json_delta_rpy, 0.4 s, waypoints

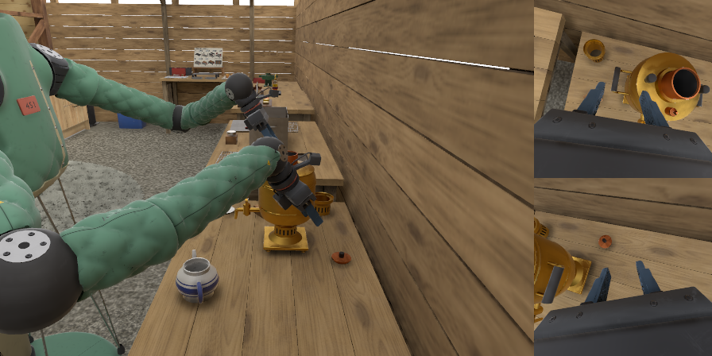R 845 -232 217, 56 19 -81, 31 -95 -1, 46. L 803 130 307, 54 -10 -84, -17 -99 0, 62. Base. Camera 627 -1046 628, 12 93 -35, 99 -13 1

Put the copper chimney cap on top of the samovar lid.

{"right": {"position": {"x": 117.2, "y": 70.4, "z": -76.0}, "rotation": {"roll": -1.3, "pitch": 3.6, "yaw": 11.6}}, "left": {"position": {"x": 62.7, "y": 124.2, "z": -34.8}, "rotation": {"roll": -0.7, "pitch": -5.0, "yaw": -0.1}, "grip": 1.00}}
